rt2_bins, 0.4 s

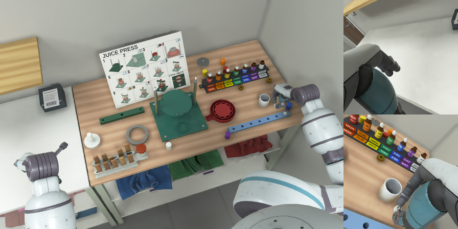R 62 -866 91, 1 0 -100, 60 -80 0, 3, tips 21 41 153, 24 73 155, 9 55 79. L 807 -33 291, 0 0 -100, -100 0 0, 119, tips 21 14 152, 30 -130 154, 6 -130 154. Base. Camera 157 163 1406, 23 -48 -84, -91 -41 -1

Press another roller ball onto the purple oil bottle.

0 173 82 167 128 129 104 255 128 128 128 128 128 128 128 128 128 128 128 128 128 128 128 0 128 128 128 128 128 128 128 128 128 128 128 128
